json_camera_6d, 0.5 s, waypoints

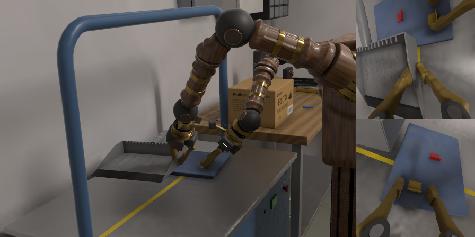R 107 144 1506, -61 66 45, 38 -26 89, 54. L 2 127 1389, -9 72 69, 94 28 -17, 3. Camera 581, -5 -96 -26
{"right": {"position": [0.107, 0.144, 1.506], "rotation": [-0.698, -0.710, 0.094, 0.382, -0.258, 0.888], "gripper": 0.054}, "left": {"position": [0.002, 0.127, 1.389], "rotation": [0.317, -0.632, 0.707, 0.944, 0.284, -0.170], "gripper": 0.003}}

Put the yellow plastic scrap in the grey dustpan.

{"right": {"position": [0.103, 0.150, 1.509], "rotation": [-0.699, -0.710, 0.087, 0.379, -0.265, 0.886], "gripper": 0.031}, "left": {"position": [0.002, 0.126, 1.389], "rotation": [0.321, -0.632, 0.706, 0.942, 0.292, -0.167], "gripper": 0.000}}
